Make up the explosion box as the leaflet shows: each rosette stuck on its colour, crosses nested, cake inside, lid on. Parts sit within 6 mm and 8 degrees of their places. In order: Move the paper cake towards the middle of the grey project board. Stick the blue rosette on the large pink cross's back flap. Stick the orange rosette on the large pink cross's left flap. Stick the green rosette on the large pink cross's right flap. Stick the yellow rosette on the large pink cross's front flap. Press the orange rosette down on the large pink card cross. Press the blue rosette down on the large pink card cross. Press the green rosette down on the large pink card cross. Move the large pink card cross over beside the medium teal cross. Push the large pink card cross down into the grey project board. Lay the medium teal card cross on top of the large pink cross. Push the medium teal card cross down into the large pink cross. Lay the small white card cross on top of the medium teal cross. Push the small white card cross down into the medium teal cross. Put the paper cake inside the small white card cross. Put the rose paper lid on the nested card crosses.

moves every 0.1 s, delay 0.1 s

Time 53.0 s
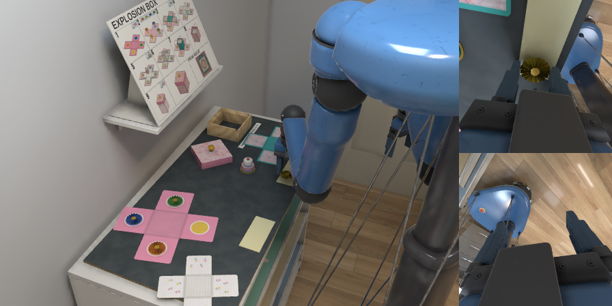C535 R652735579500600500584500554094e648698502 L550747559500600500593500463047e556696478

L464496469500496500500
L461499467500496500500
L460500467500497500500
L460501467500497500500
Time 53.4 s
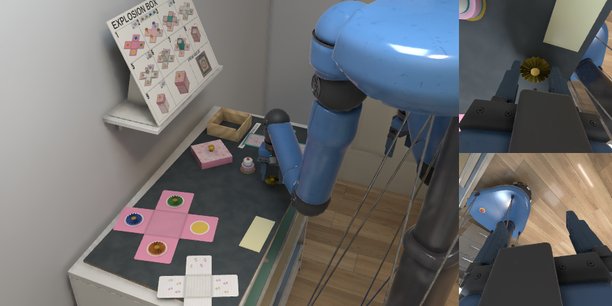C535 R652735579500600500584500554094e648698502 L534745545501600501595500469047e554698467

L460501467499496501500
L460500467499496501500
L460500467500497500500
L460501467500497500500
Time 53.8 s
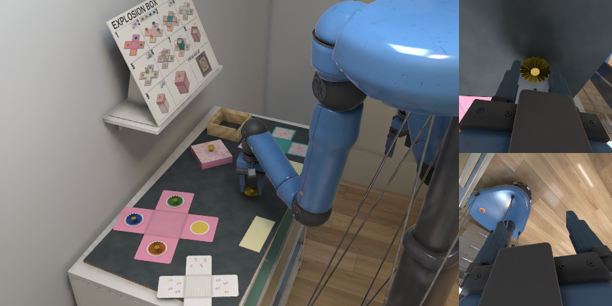C535 R652735579500600500584500554094e648698502 L516745530501600501597499474047e555699460

L460501466499496501500
L459501467499496501500
L459500467499497501500
L460500467500497501500
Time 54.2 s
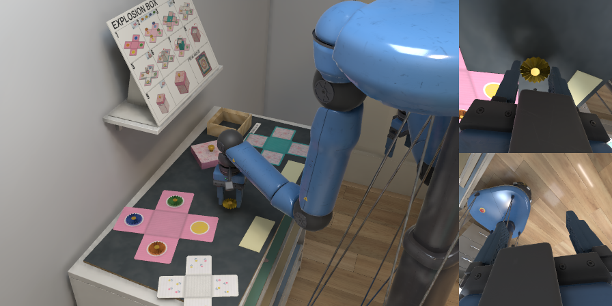C535 R652735579500600500584500554094e648698502 L498746515501600501598499479047e553699459

L464501470500497501500
L468501474499497500500
L475500480499498500500
L483499487499498501500
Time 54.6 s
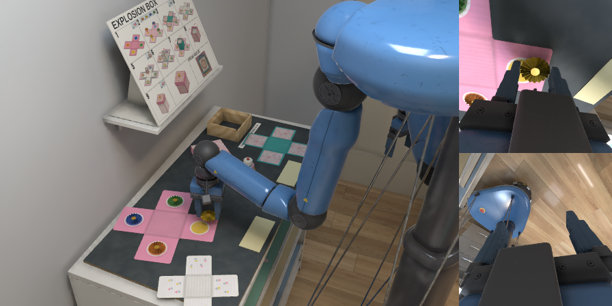C535 R652735579500600500584500554094e648698502 L483746503501600501599499484047e549698460

L492500494
hold
L500499500
hold
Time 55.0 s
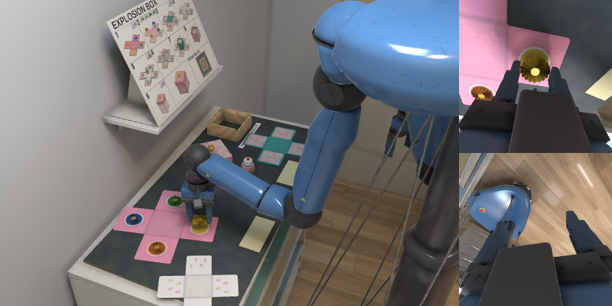C535 R652735579500600500584500554094e648698502 L480746500500600500599500485047e548698460

L499501500
L499506500
L499512500
L499514500
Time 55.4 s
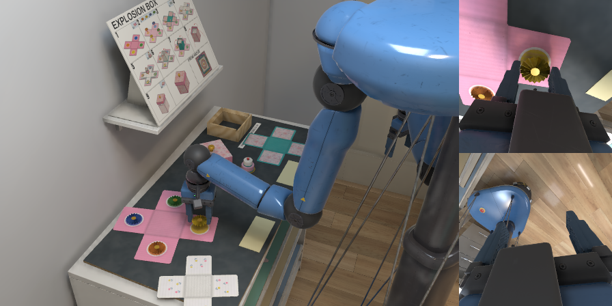C535 R652735579500600500584500554094e648698502 L480748500500600500599500485047e548698460

L500513500
L500508500
L500503500501501500500
hold
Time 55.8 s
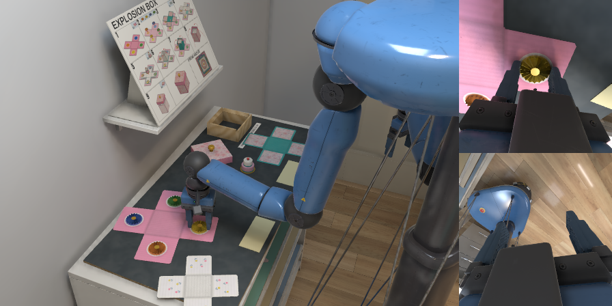C535 R652735579500600500584500554094e648698502 L480752500500600500599500485047e549698460

hold
L500500500
L500501500
hold
hold
L500502500
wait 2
L500501500
L500499500
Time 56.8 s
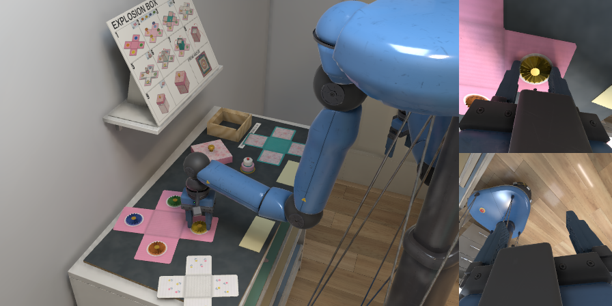C535 R652735579500600500584500554094e648698502 L480753500500600501599500484047e549698460

L500498500
L500496500
L500493499
L500491500
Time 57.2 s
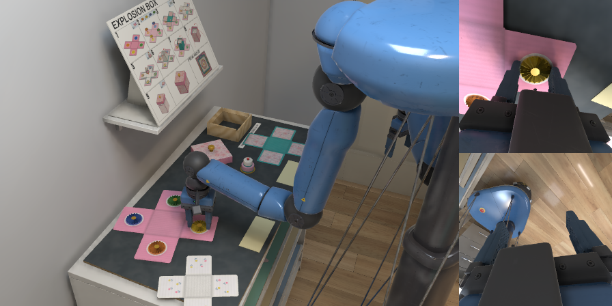C535 R652735579500600500584500554094e648698502 L480751500500600500599500484047e549698460

L500490500
L500489500
L500488500
L500488500
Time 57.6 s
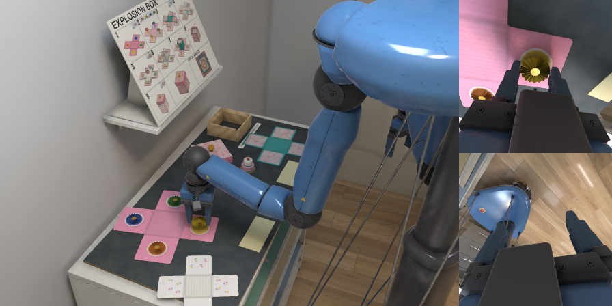C535 R652735579500600500584500554094e648698502 L480746500500600501599500484047e548698460

L500489500
L500491500
L500495500
hold
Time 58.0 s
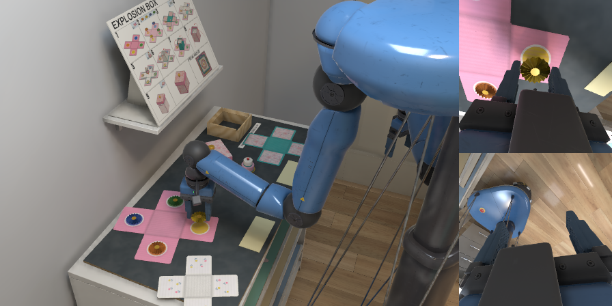C535 R652735579500600500584500554094e648698502 L480742500500600501599500484047e548698461

hold
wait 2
L501505500500499500497
L501511499
L500516499
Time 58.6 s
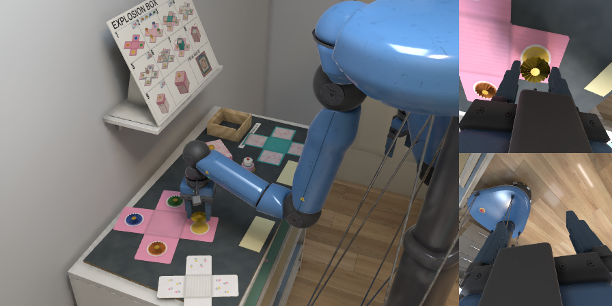C535 R652735579500600500584500554094e648698502 L480744500500600500599500485047e548698460

L500518500
L501516500499500501500
L501512500
L500507500
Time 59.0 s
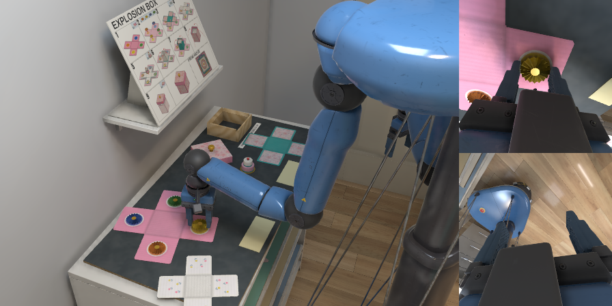C535 R652735579500600500584500554094e648698502 L480751500500600500599500485047e549698460

hold
hold
L500501500
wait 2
L500502500
hold
L500503500
hold
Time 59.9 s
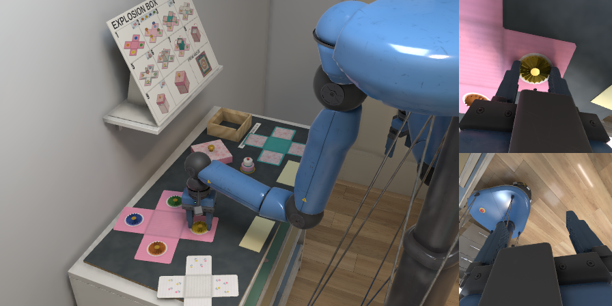C535 R652735579500600500584500554094e648698502 L480753500499600500599501485047e549698460

L500504499
hold
L500504500
L500505500
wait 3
L500503500
L500501499
L500500499
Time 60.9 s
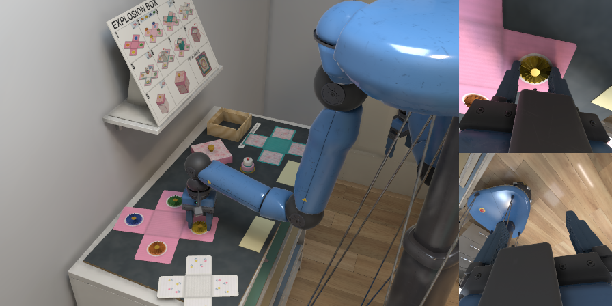C535 R652735579500600500584500554094e648698502 L480753500499600500599500485047e549698460

L500498500
L500496500
L500495500
L500494500
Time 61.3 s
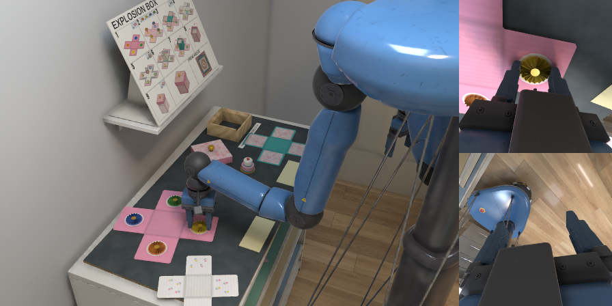C535 R652735579500600500584500554094e648698502 L480752500500600500599500485047e549698460

L500494500
L500496500
hold
hold
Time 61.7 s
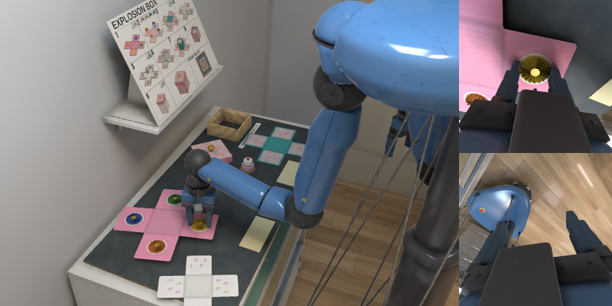C535 R652735579500600500584500554094e648698502 L480750500500600500599500485047e549698460

L500503500
L500506500
L500506500
L500504500
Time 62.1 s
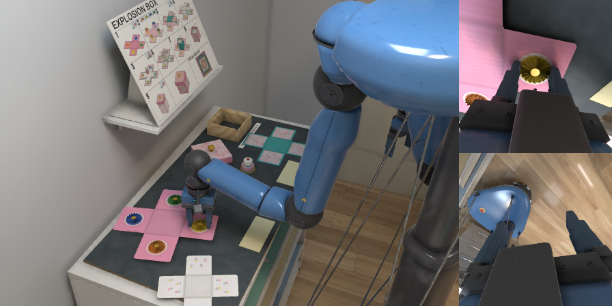C535 R652735579500600500584500554094e648698502 L480752500500600500599500485047e549698460

L500502500
L501501500500500500511
hold
L500500499
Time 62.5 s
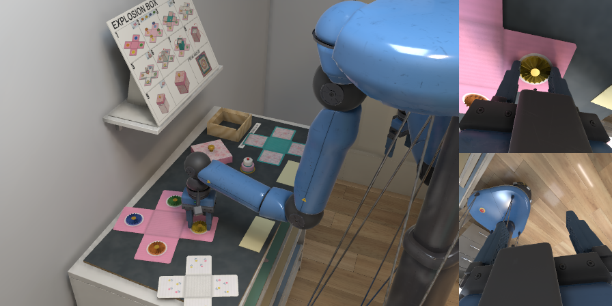C535 R652735579500600500584500554094e648698502 L480753500500600499599500485047e549698460

hold
L500500500
hold
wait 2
L500497500
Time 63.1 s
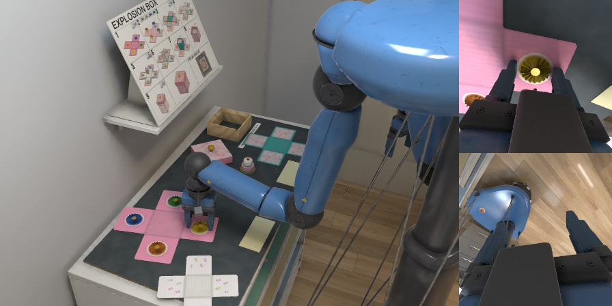C535 R652735579500600500584500554094e648698502 L480753500500600500599500485058e549698460

L500494500
L500493500
L498493499500500500462
L490496493
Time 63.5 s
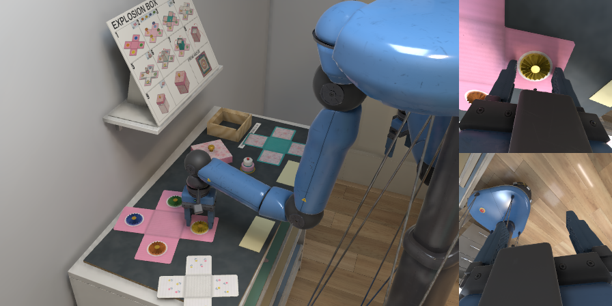C535 R652735579500600500584500554094e648698502 L480750500500600500599500485058e549698460

L481499485
L471500478
L463500473
L460500471
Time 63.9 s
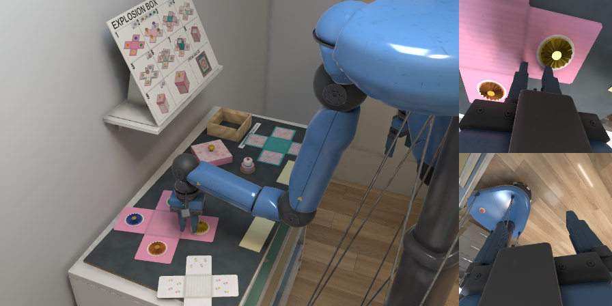C535 R652735579500600500584500554094e648698502 L467750491500600500599500485020e542697462

L461500471
L466500475
L473500480
L483502487
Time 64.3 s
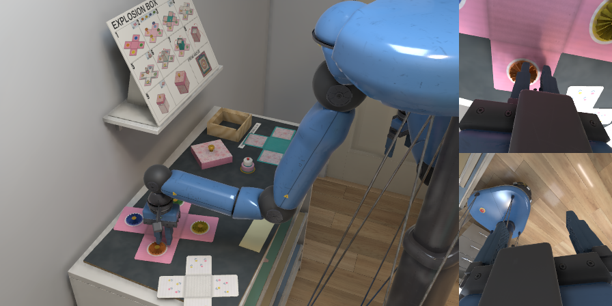C535 R652735579500600500584500554094e648698502 L454750481500600500599500485020e532695462

L491505494
L497505498
hold
L500501500
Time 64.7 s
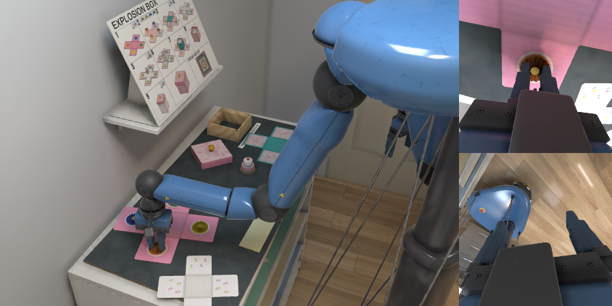C535 R652735579500600500584500554094e648698502 L450752478500600500599500485020e528694461

L500502500
hold
L500503500
L500504500
L500505500
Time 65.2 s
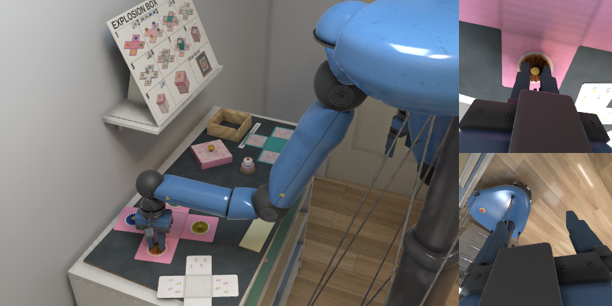C535 R652735579500600500584500554094e648698502 L450752478500600500599500485020e528693461

hold
hold
hold
L500502500
L500499500
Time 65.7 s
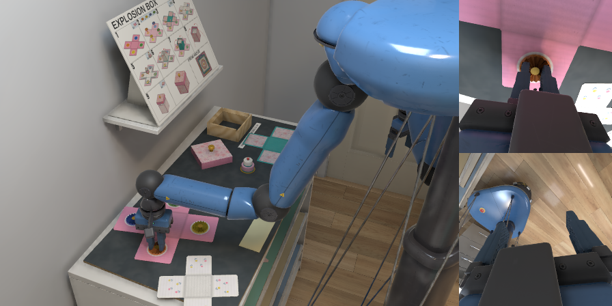C535 R652735579500600500584500554094e648698502 L450752478500600500599500485020e528694461

L500496500
L499493502
L494494510
L486497519
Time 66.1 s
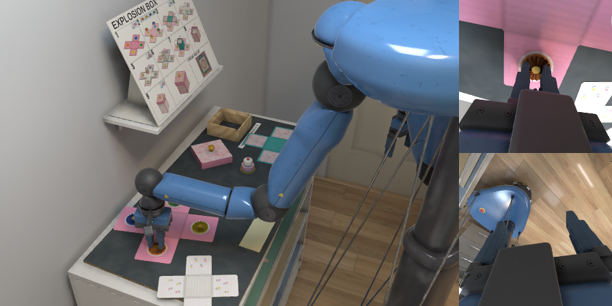C535 R652735579500600500584500554094e648698502 L449750480500600500599500485020e527693462

L479499529
L473500537
L470500540
L471500539
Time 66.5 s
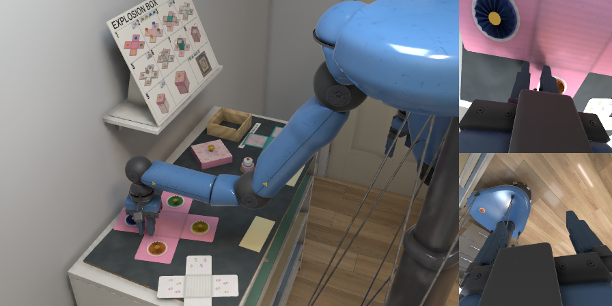C535 R652735579500600500584500554094e648698502 L437750495500600499599500485020e513686470

L475499533
L481499526
L488502517
L493505509
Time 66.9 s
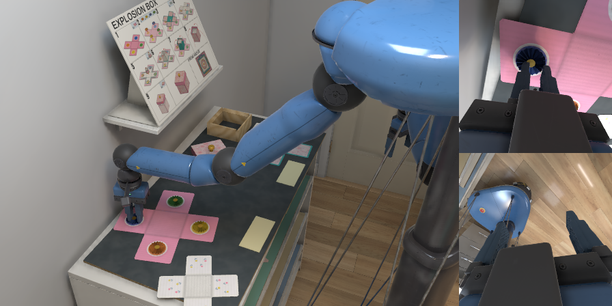C535 R652735579500600500584500554094e648698502 L429750507500600499599500485020e501675478

L497504503
L500502501
L500501500
L500501500
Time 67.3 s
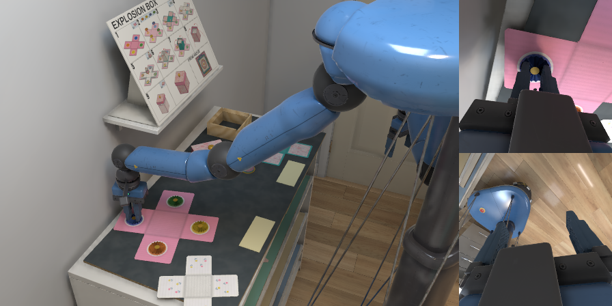C535 R652735579500600500584500554094e648698502 L428752508500600499599500485020e500674479

L500502500
L500503500
L500504500
hold
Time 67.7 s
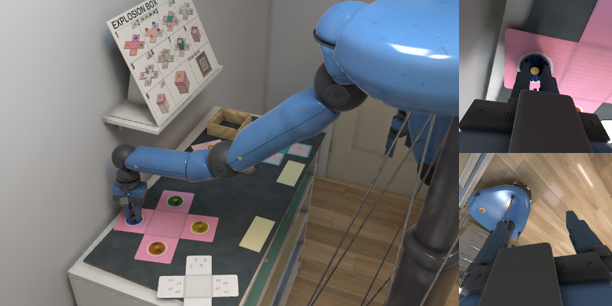C535 R652735578500600500584500554094e648698502 L428752508500600500599500485020e500673479

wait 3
L500505500
L500506500
hold
hold
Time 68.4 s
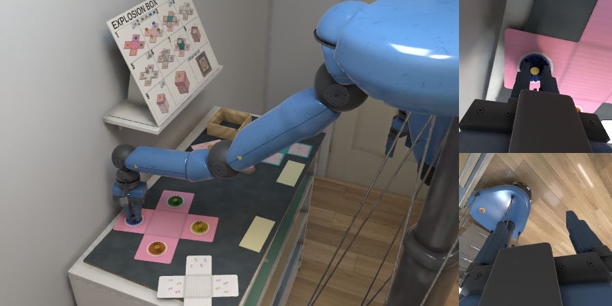C535 R652735578500600500584500554094e648698502 L428752508499600500599500485020e499673479

hold
L500503500
L501499500
L501496500
L502492500
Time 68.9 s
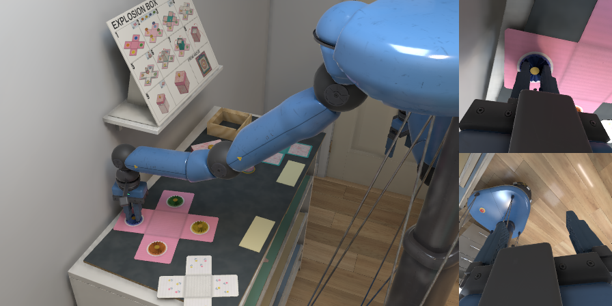C535 R652735579500600500584500554094e648698502 L428752508500600499599500485020e500674479

L511493500
L522497500
L533500501
L539500504
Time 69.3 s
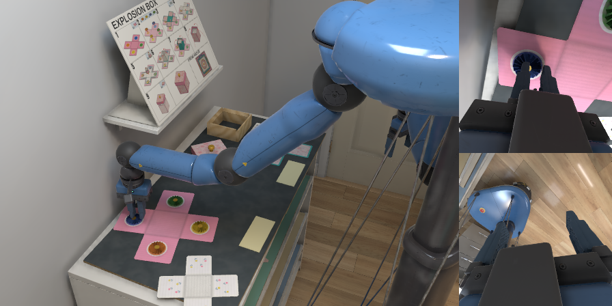C535 R652735579500600500584500554094e648698502 L435749508499600500599500485020e510682476

L541501512
L539501521
L530500531
L520500536
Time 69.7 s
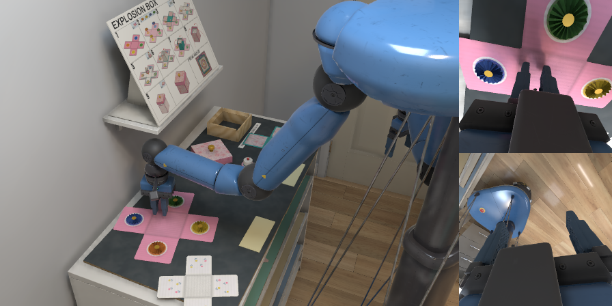C535 R652735579500600500584500554094e648698502 L452750515499600499599501485020e522689476

L513500533
L509501526
L505503517
L503505509
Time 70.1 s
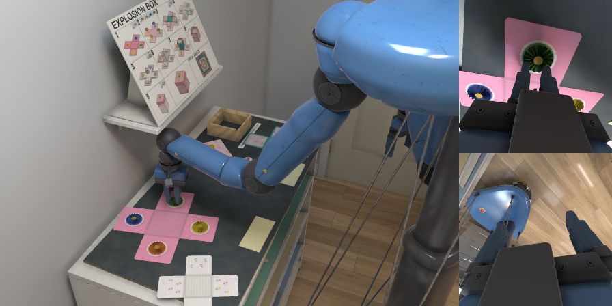C535 R652735579500600500584500554094e648698502 L458750528500600499599500485020e522687482

L501504503
L500502500
L500501500
L500502500
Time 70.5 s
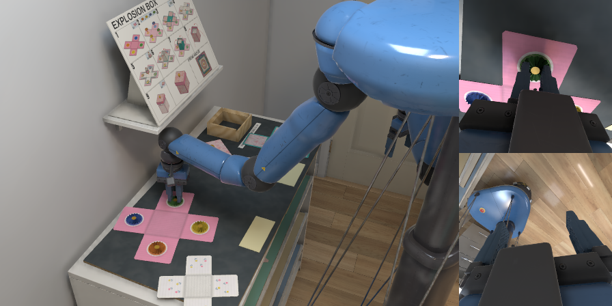C535 R652735579500600500584500554094e648698502 L458751530500600499599500485020e522687482

L500502500
L500502500
L500504500
L500505499
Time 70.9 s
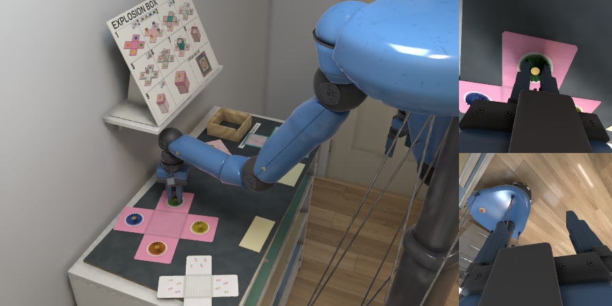C535 R652735579500600500584500554094e648698502 L458752530500600500599500485020e522687482

hold
hold
hold
L500506500
hold
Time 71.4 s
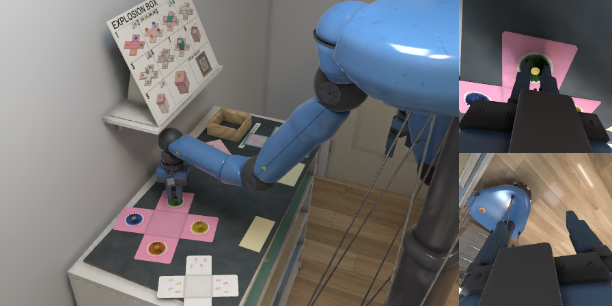C535 R652735578500600500584500554094e648698502 L458752530500600500599500485020e522687482

hold
L500505499
L500498499
L501491498500500500505
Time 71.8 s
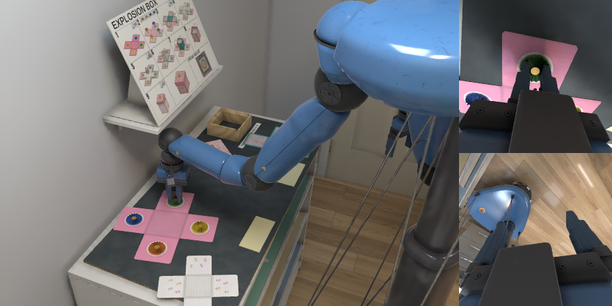C535 R652735578500600500584500554094e648698502 L458752530500600500599500485020e522687482

L505489493
L512493484500500500514
L519496475
L524496468500500500520
